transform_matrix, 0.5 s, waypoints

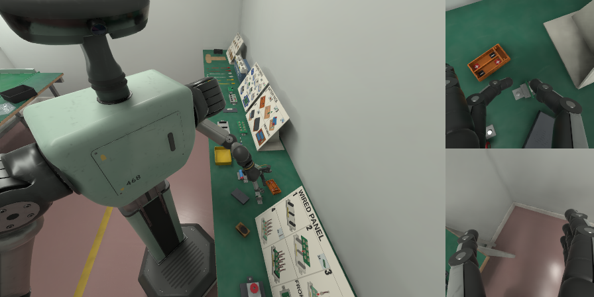R 585 -410 207, 80 -3 -60, -19 -96 -20, 126, tips 0 -75 145, 23 74 147, 0 74 147, -23 74 147. L 255 448 80, 55 24 -80, 38 -92 -1, 25, tips 0 25 145, 23 -98 133, 0 -18 147, -23 -101 130. Base. Camera 460 -109 879, -48 54 -70, 73 69 3
right matrix: 0.569 -0.187 0.801 0.585 -0.269 -0.963 -0.034 -0.410 0.777 -0.196 -0.598 0.207; gripper: 0.126; thumb: 0.000 -0.075 0.145; index: 0.023 0.074 0.147; middle: 0.000 0.074 0.147; ring: -0.023 0.074 0.147
left matrix: 0.743 0.380 0.550 0.255 0.298 -0.925 0.236 0.448 0.599 -0.012 -0.801 0.080; gripper: 0.025; thumb: 0.000 0.025 0.145; index: 0.023 -0.098 0.133; middle: 0.000 -0.018 0.147; ring: -0.023 -0.101 0.130
base: 0.000 0.000 0.000

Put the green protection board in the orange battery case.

right matrix: 0.590 -0.285 0.756 0.463 -0.259 -0.953 -0.158 -0.458 0.765 -0.102 -0.636 0.159
left matrix: 0.619 0.652 0.438 0.248 0.531 -0.758 0.378 0.426 0.578 -0.002 -0.816 0.077; gripper: 0.012; thumb: 0.000 0.017 0.143; index: 0.023 -0.101 0.131; middle: 0.000 -0.009 0.143; ring: -0.023 -0.101 0.131
